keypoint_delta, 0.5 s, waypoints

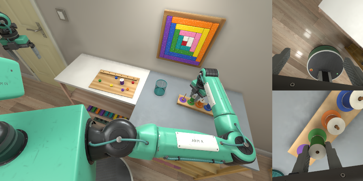R 397 667 490, 0 100 1, 41 0 -91, 31. L -625 457 614, 0 100 0, 98 0 17, 110. Base. Camera 753, 2 77 63, 100 -2 0

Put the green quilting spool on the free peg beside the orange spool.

R501514500490500518505500481 L499500500500500500500500500 B500500500
